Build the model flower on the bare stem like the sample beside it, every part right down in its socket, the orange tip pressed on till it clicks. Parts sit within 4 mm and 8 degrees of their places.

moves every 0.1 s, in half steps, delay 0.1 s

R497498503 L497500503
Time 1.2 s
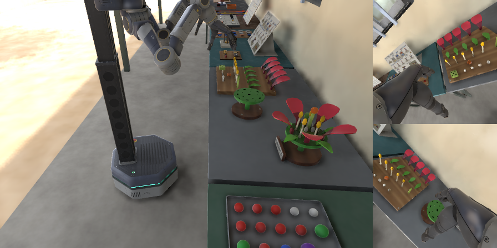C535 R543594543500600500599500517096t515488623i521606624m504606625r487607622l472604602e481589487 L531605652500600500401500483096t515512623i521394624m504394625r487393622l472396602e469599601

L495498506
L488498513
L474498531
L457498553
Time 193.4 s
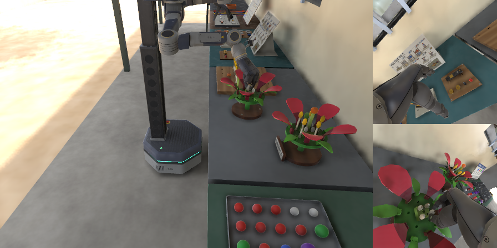C535 R577632514500600501564501423002t516535624i517558625m507545563r490543556l478542551e480583529 L570603740499600500400499509096t515512623i521394624m504394625r487393622l472396602e561553674

R496504502
R497506500
R497506500
R496506502498502496500
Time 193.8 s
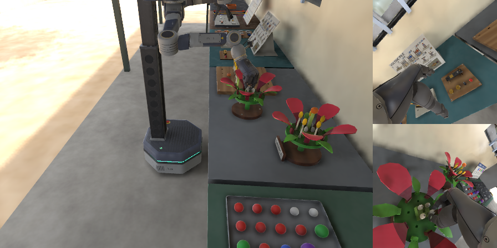C535 R576634513500600501564501423002t516535624i517558625m507545563r490543556l478542551e480584529 L570603740499600500400499509096t515512623i521394624m504394625r487393622l472396602e561553674

R496504504497504494500
hold
R497500503
R499498501499500499500
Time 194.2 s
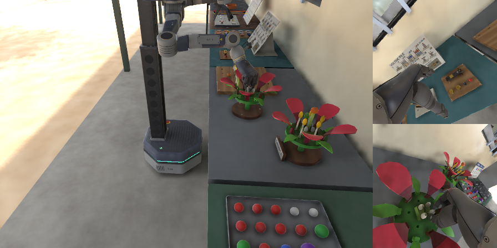C535 R576635514502600500563498422002t516535624i517558625m507545563r490543556l478542551e479585530 L570603740499600500400499509096t515512623i521394624m504394625r487393622l472396602e561553674

R499498501
hold
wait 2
R499502501501500501500
R499508501
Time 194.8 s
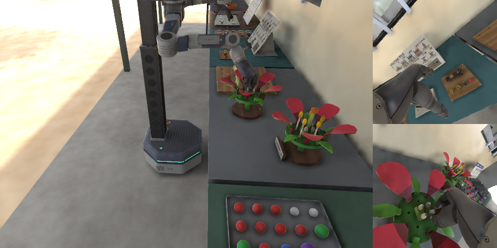C535 R576635514503600499563497422002t516535624i517558625m507545563r490543556l478542551e478586530 L570603740499600500400499509096t515512623i521394624m504394625r487393622l472396602e561553674

R499508501
R499506501
hold
R496500502501500501500
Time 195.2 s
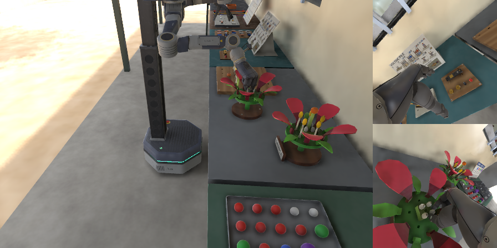C535 R576637513502600500563498422002t516534624i517558625m507545563r490543556l478542551e479586530 L570603740499600500400499509096t515512623i521394624m504394625r487393622l472396602e561553674

hold
hold
hold
hold
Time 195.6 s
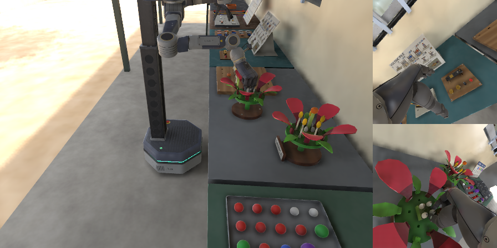C535 R576637513502600501563499422002t516534624i517558625m507545563r490543556l478542551e479586530 L570603740499600500400500509096t515512623i521394624m504394625r487393622l472396602e561553674

hold
hold
hold
Rt502512496i500490497
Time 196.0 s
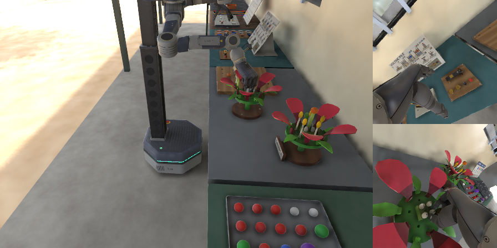C535 R576637513502600501563499422002t516534624i517558625m507545563r490543556l478542551e479586530 L570603740499600500400499509096t515512623i521394624m504394625r487393622l472396602e561553674

hold
Rt502511497i501491497
R499500501t501504499i501496499
Rt500499500i501500500
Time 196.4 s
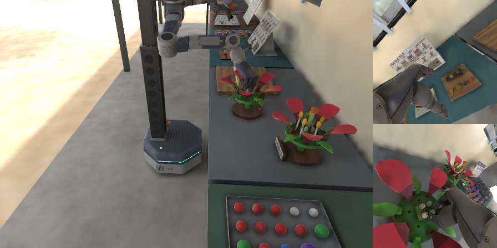C535 R576637514502600501563499422002t516535624i516559625m507545563r490543556l478542551e479586530 L570603740499600500400499509096t515512623i521394624m504394625r487393622l472396602e561553674

Rt500498500i500502500
R499498501t500497500i500503500
R499492501t500496500i499504500
R497482503t500494500i500506500m500500502r500499502l500499501
